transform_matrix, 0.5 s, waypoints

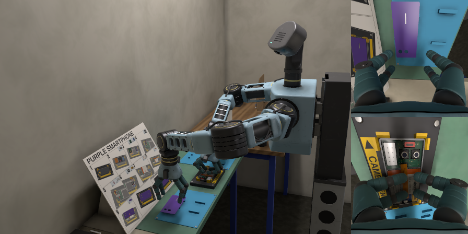R 392 23 816, 20 1 -98, 98 1 20, 9, tips 18 -11 106, 19 14 109, -19 14 109, -19 -11 105. L 425 342 874, 1 0 -100, -100 -4 -1, 63, tips 19 40 131, 19 -40 131, -19 -40 131, -19 40 131. Base. Camera -43 1345 1512, 38 -88 -29, -92 -39 -4
right matrix: -0.007 0.981 0.196 0.392 1.000 0.006 0.008 0.023 0.007 0.196 -0.981 0.816; gripper: 0.009; thumb: 0.018 -0.011 0.106; index: 0.019 0.014 0.109; middle: -0.019 0.014 0.109; ring: -0.019 -0.011 0.105
left matrix: 0.036 -0.999 0.007 0.425 -0.999 -0.036 -0.002 0.342 0.003 -0.007 -1.000 0.874; gripper: 0.063; thumb: 0.019 0.040 0.131; index: 0.019 -0.040 0.131; middle: -0.019 -0.040 0.131; ring: -0.019 0.040 0.131
base: 0.000 0.000 0.000

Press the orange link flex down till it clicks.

right matrix: -0.004 0.980 0.198 0.394 1.000 0.005 -0.004 0.023 -0.004 0.198 -0.980 0.817; gripper: 0.026; thumb: 0.019 -0.028 0.118; middle: -0.019 0.015 0.109; ring: -0.019 -0.031 0.119
left matrix: 0.036 -0.999 0.005 0.428 -0.999 -0.036 -0.003 0.342 0.003 -0.005 -1.000 0.873; gripper: 0.064; index: 0.019 -0.039 0.131; middle: -0.019 -0.039 0.131; ring: -0.019 0.039 0.131
